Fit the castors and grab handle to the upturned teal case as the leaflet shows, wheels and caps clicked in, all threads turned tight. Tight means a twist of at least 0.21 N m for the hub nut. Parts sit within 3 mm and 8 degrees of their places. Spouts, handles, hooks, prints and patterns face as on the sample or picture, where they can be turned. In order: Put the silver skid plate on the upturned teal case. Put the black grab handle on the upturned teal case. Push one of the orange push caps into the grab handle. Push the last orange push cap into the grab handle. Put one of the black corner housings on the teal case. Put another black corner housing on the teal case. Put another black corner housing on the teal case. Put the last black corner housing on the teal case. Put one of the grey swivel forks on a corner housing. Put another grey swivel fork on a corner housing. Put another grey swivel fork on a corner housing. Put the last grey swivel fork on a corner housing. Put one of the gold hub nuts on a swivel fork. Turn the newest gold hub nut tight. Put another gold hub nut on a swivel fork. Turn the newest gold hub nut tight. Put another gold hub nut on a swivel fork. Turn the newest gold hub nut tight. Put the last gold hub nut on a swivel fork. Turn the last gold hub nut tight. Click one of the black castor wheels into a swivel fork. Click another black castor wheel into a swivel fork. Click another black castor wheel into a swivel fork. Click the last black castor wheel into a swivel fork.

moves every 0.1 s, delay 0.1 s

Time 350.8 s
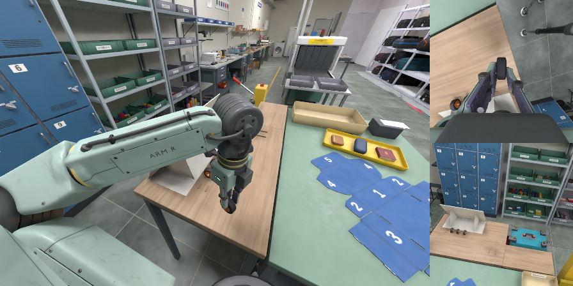C537 R508593306500600500428500431019e429553273 E526537

B481536496
R500500500 B479539496
B477541496
B475543496
B475545496
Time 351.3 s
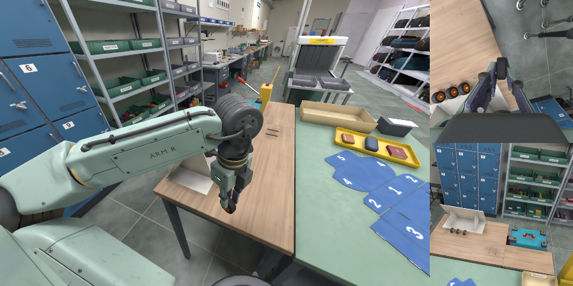C537 R508594306500600500428500431019e427553273 E526537

B475546496
B475546496
B475544496
B475544496
B475544496
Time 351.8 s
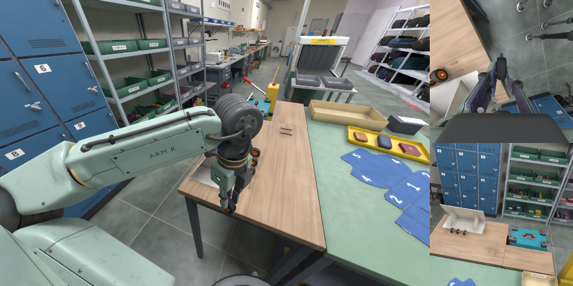C537 R508593306500600500428500431019e429553273 E526537

B477541496
B479538496
B481535496
B483531497
B485527498
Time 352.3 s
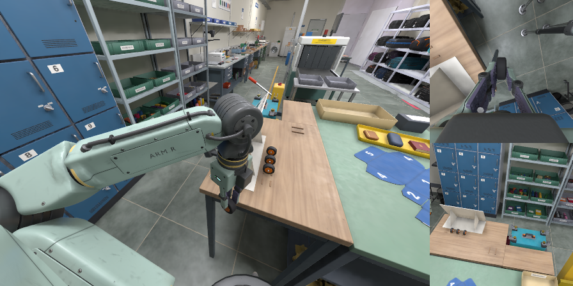C537 R509593306500600500428500431019e429553273 E526537

B487523498
B489518498
B492513499
B495509499
hold
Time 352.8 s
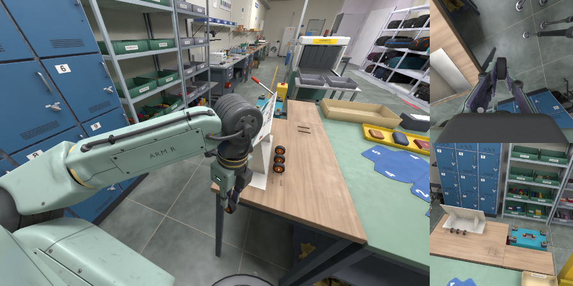C537 R509593306500600500428500431019e428553273 E526537

B501502499
B502504499
B503509498
B504514496
B506517495
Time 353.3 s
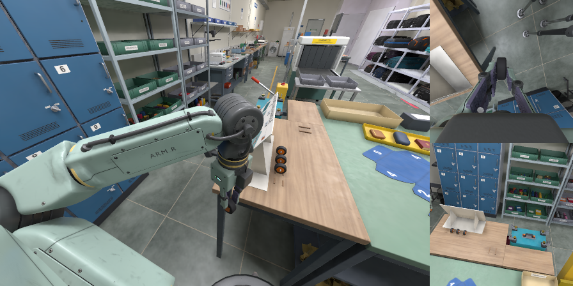C537 R508593306499600500428500431019e427553273 E526537

B507520494
B509524493
B510527492
B511530492
B511532491
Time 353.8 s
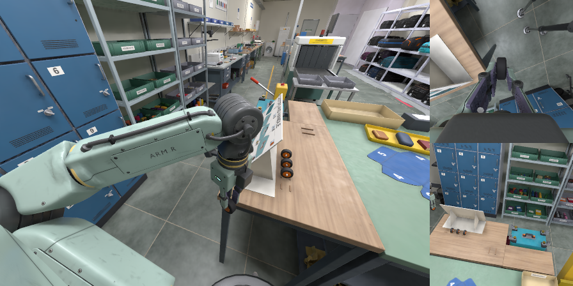C537 R509593306500600500428500431019e427553273 E526537

B512535490
B513538489
B515541488
B515541487
B516543487
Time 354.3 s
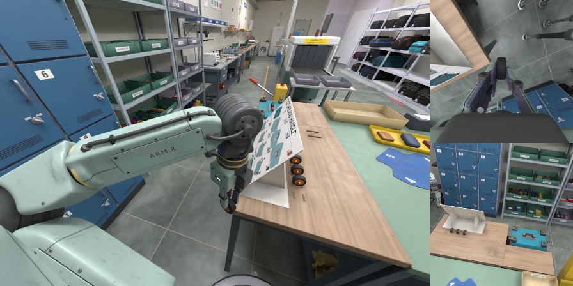C537 R509593306500600500428500431019e428553271 E526537

B516544487
B517545487
B517546487
B517546487
B517548486
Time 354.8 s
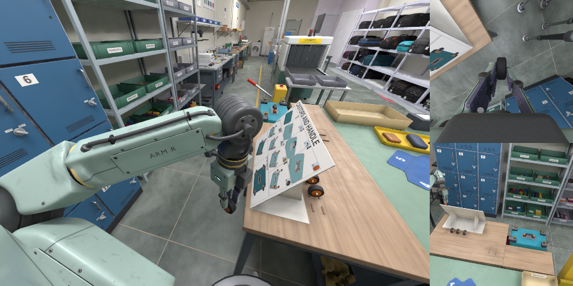C537 R508593306500600500428500431019e428553271 E526537

B517547486
B516546486
B516545487
B516543487
B516542488
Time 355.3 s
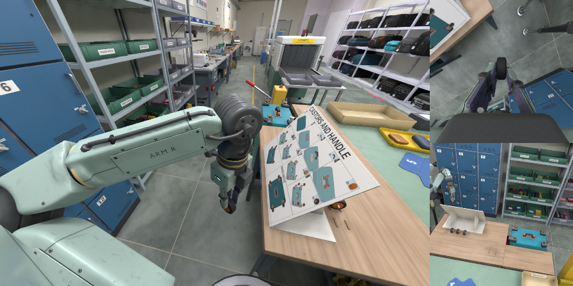C537 R509593306500600500428500431019e429553271 E526537

B515541488
B514539489
B513537489
B512534490
B511532491
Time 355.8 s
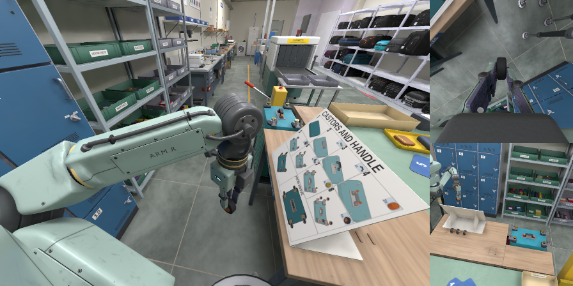C537 R509593306500600500428500431019e427553273 E526537

B510529492
B509525492
B508522493
B507518495
B505514496
